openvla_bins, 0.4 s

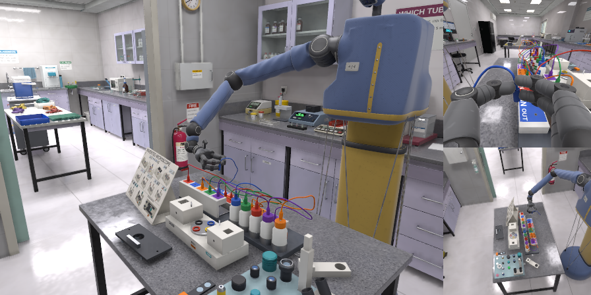R -9 90 1565, 62 37 -69, -78 21 -59, 1, tips 0 -14 158, 15 5 159, -15 14 161. Base. Camera 690, -1 -96 -27

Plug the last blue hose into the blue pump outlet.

120 132 127 119 152 130 0 128 125 130 128 129 128 128 130 129 128 128 128
